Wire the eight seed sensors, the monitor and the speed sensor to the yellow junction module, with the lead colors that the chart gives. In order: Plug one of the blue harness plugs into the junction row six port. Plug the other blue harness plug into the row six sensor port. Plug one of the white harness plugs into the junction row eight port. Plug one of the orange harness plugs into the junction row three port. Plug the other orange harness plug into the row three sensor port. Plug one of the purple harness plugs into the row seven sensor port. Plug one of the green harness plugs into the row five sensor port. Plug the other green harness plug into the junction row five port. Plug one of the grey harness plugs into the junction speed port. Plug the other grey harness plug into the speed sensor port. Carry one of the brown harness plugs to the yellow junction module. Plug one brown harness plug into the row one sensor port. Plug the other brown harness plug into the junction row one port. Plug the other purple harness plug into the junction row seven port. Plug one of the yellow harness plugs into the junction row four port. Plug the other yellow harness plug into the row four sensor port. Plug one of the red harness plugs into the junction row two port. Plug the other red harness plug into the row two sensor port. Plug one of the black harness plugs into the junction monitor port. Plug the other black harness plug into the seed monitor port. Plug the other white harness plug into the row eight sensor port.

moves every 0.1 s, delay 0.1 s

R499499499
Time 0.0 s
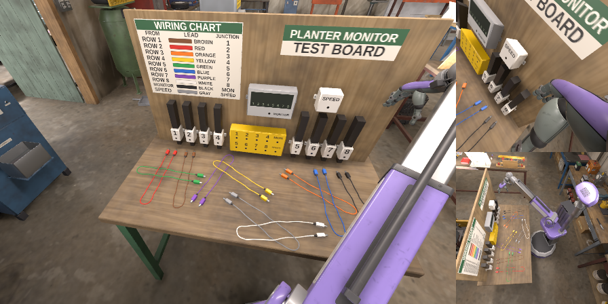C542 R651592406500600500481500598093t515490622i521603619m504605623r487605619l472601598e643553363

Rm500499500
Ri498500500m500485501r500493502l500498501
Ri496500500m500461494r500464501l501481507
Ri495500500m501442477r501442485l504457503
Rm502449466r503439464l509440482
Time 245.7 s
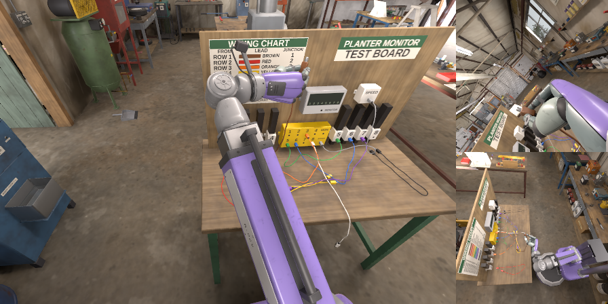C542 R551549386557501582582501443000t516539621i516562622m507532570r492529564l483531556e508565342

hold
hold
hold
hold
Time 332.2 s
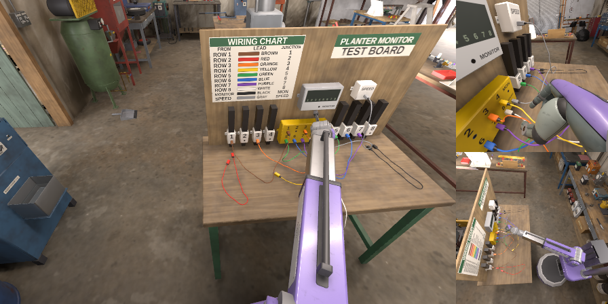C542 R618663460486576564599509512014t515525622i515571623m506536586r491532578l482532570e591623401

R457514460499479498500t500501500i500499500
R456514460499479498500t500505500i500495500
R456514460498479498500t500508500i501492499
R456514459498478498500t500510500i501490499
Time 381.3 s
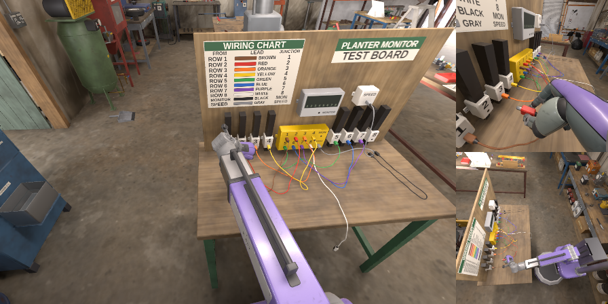C542 R523663434494584554600502509000t517538621i516562622m507533570r492529564l483531557e506622377

hold
R501500500
R501504505
R502510511
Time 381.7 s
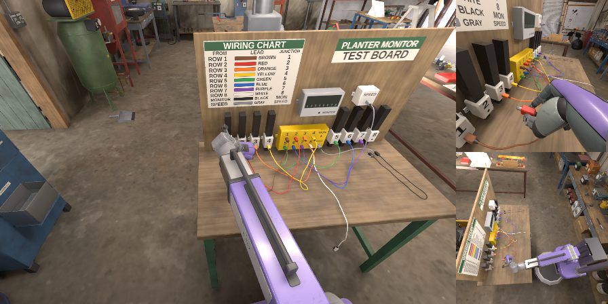C542 R523663434494584554600502509000t517538621i516562622m507533570r492529564l483531557e506622377

R502521521500501498500
R502530530501502496500
R502533535501503494500
R502534536501504493500
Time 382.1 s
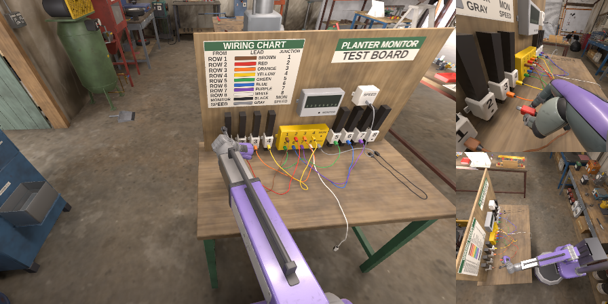C542 R524673444498584554600498507000t517538621i516562622m507533570r492529564l483531557e505630385

R500535535501503494500
R499533532500502496500
R499521524
R499508515
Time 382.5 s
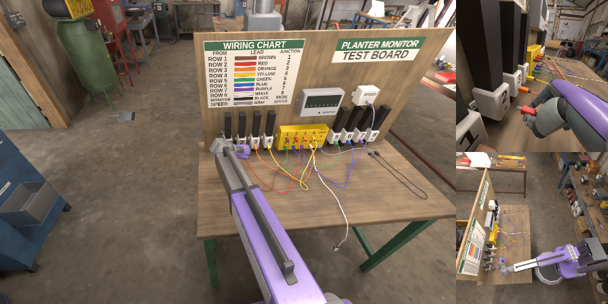C542 R524688458507584554599490503000t517538621i516562622m507533570r492529564l483531557e501645402

R500500506
hold
Rt503531483
hold
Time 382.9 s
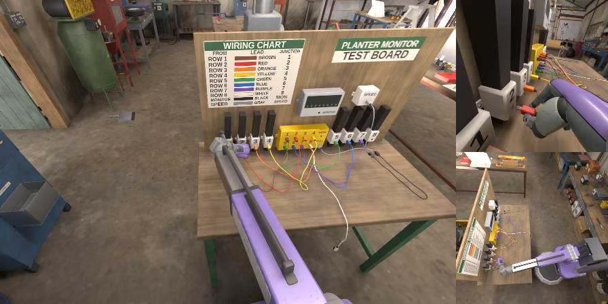C542 R524689461507584554599490503000t517538621i516562622m507533570r492529564l483531557e500647406

hold
hold
R500498500
hold
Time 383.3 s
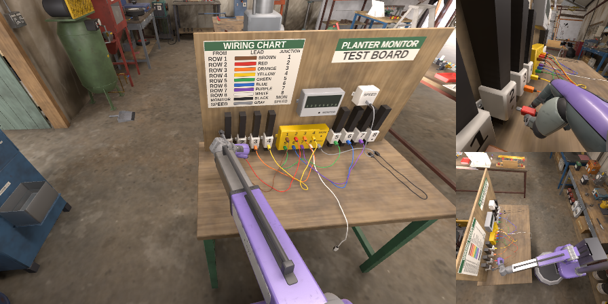C542 R524689461507584554599490503000t515538621i516562622m507533570r492529564l483531557e500647406

hold
hold
R501499499502500500500
R501499500503500500500
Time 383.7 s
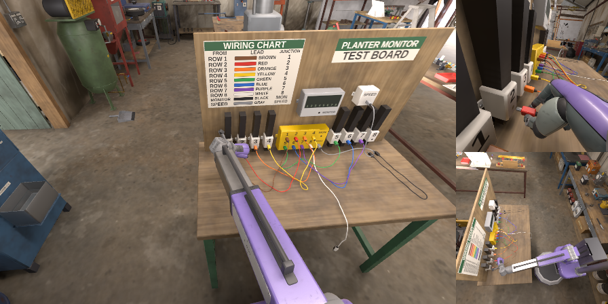C542 R524688461507583555599490503000t515538621i516562622m507533570r492529564l483531557e500647406

R501499501503500500500
R501499503
R500499504t506531482
R500499504
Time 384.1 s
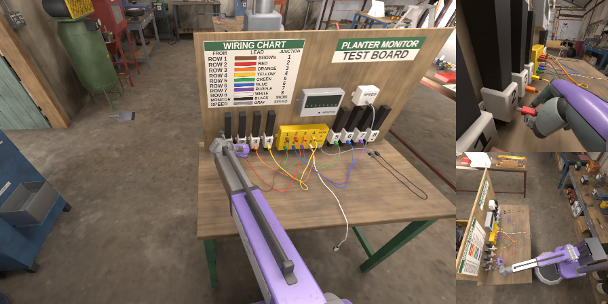C542 R524688463507582557599490503000t515538621i516562622m507533570r492529564l483531557e500648406

R500499504
R501499505
hold
hold
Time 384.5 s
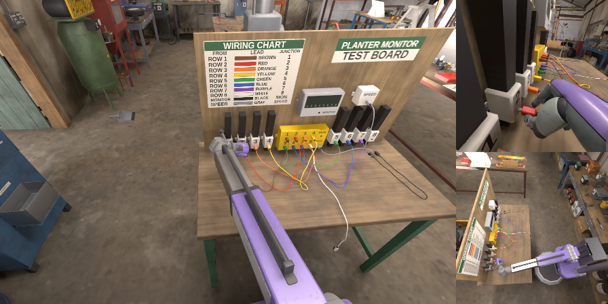C542 R524688465507582557599490503000t514538621i516562622m507533570r492529564l483531557e500648408

hold
R499499501500505500500
R497499501500509500500
R497500503500508500500
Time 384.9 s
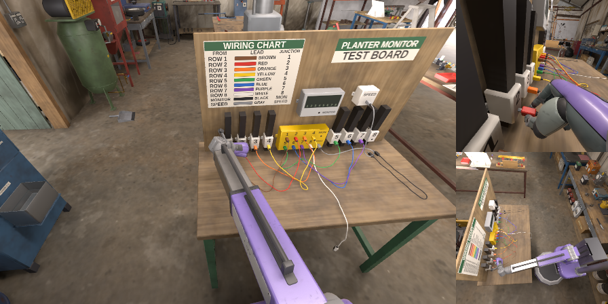C542 R523688465509582557599490498000t514539621i516562622m507533570r492529564l483531557e499648409

R499500504500505501500
R500500505500504502500
R500499506500504502500t508531483
R499499506500504504500
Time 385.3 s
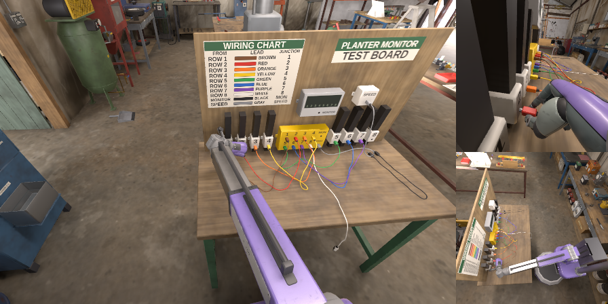C542 R523689466513582556599491490000t513539620i516562622m507533570r492529564l483531557e496648413

R499500507500503506500
R500500507500502508500
R500499508500502509500t511528483i507465485
R501499508500501509500
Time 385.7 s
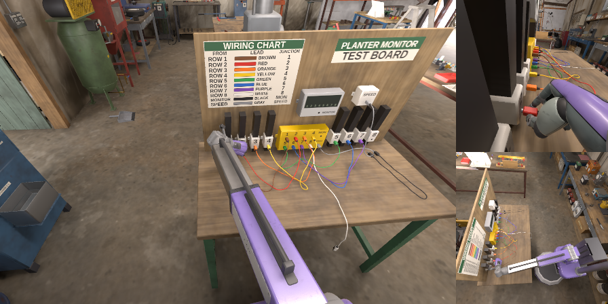C542 R522688467508583555599500485000t511541620i516564622m507533570r492529564l483531557e497646417

R501500508501500509500
R500500506501500506500t508529483
hold
hold
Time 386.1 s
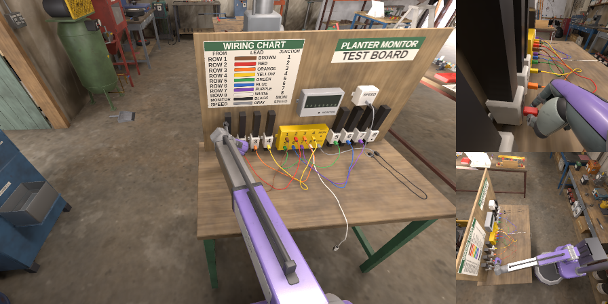C542 R522688468501583555598509484000t510541619i515564622m507533570r492529564l483531557e500643418

R499500504500499501500
hold
hold
R500501501t508521489i505473490
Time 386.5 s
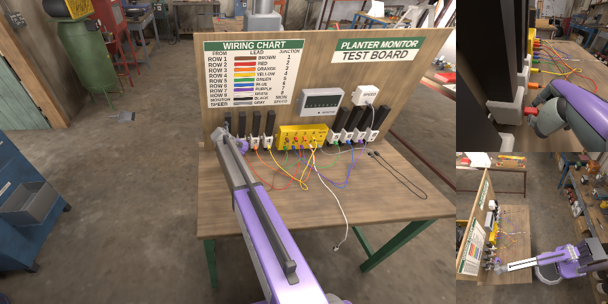C542 R522688468501584555598510484000t510542619i515564622m507533570r492529564l483531557e501642418

R501501499t503508497i502490498r500500499
Rt499500500i500501500r500501500
R501500500t499500500r499500500
Rt500500499i500501500r499500500
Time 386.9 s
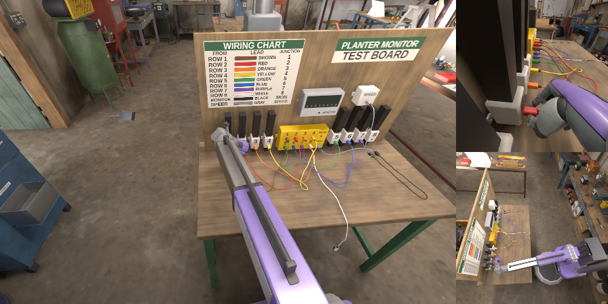C542 R523688468500583555598510485000t510540620i516566623m507533570r492529565l483531557e501642417

R501496497t500499499r500500499
R502477485t500497499i500502500r500500499
R503456472t502490501i500507500m500500504r500500503l500500503
R504444466t503487502i499509500m500501506l500500505
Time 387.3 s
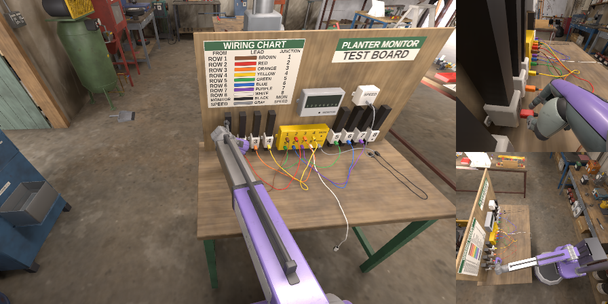C542 R523680462500583555598510485000t510536619i516569623m507533571r492529565l483530557e502634411

R504446469t504489502i499506500m500502511r499501509l500501510
R503464481t503493502i499501500m500501506l500501506
Rt503497501i500498500m500500507r500501506
R501498500i500497500m499501506r500501503l500501502
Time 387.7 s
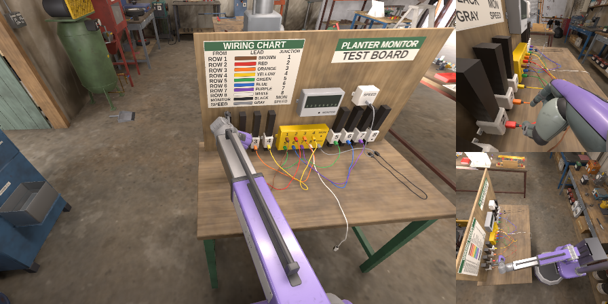C542 R524665454500583555598510485014t513525622i515574623m507534580r491530574l482531565e503622403

Ri500497500r500501503l500501502
Rl500501505
Rm500501502r500501502 B500495500
Ri500499500m500502502 B499485500
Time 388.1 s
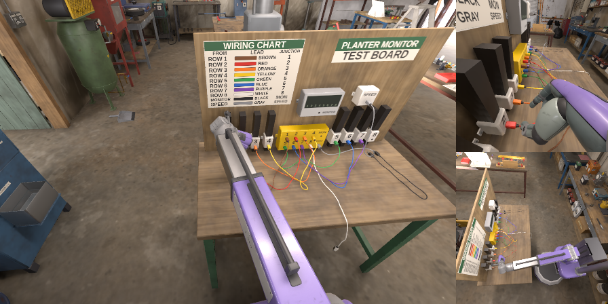C542 R524665454500583555598510485014t515525622i515571623m506535585r491531577l482532568e503622403

B498474500
Rm500501501l500500501 B497464500
B496454501
B495447501
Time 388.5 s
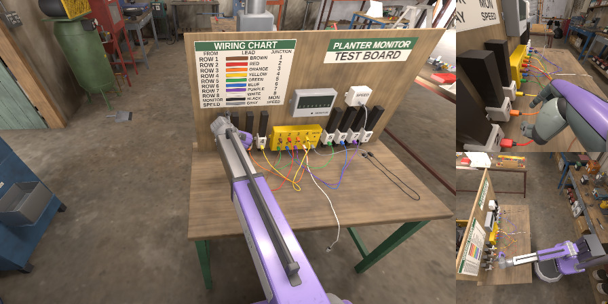C542 R525665454500583555598510485014t515524622i515571623m506536587r492532578l482532570e504622403

B495440500
B495436500
B494433501
B494432501
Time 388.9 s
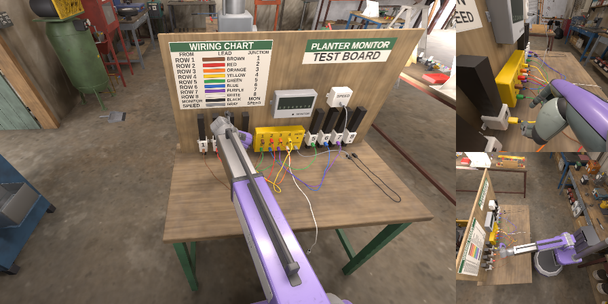C542 R524665454500583555598510485014t515524622i515571623m506536587r492532578l482532570e499622403

B494432500
B495436500
B495439500
B495445500
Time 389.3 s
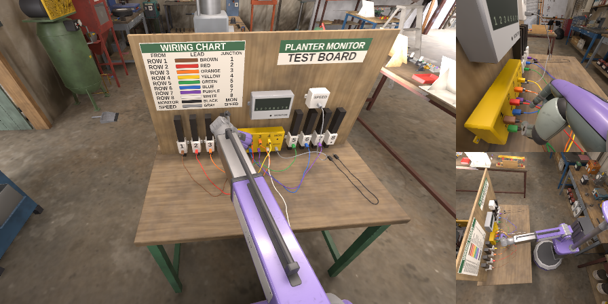C542 R524665454500583555598510485014t515524622i515571623m506536587r492532578l482532570e503622403

B496453500
B497462501
B497472501
B498483500
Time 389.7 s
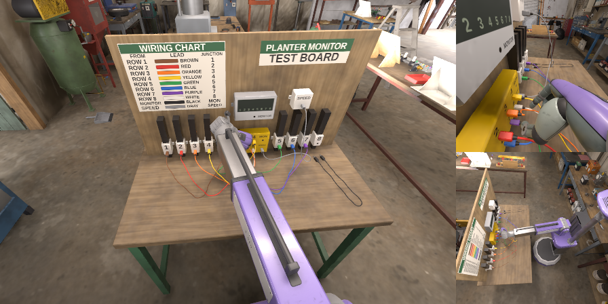C542 R524665454500583555598510485014t515524622i515571623m506536587r492532578l482532570e501622403

B499493500
hold
hold
hold
